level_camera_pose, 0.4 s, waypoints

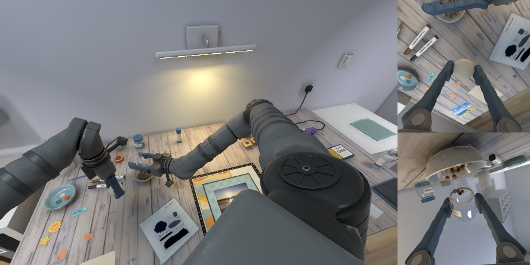R -276 595 486, -89 26 36, -40 -11 -91, 51. L -297 542 318, 0 100 0, 76 0 -65, 45. Camera 684, 0 66 75, 100 0 0
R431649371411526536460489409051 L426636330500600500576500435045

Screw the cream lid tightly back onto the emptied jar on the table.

R431648371410525536461490409041 L426636330500600500576500435036
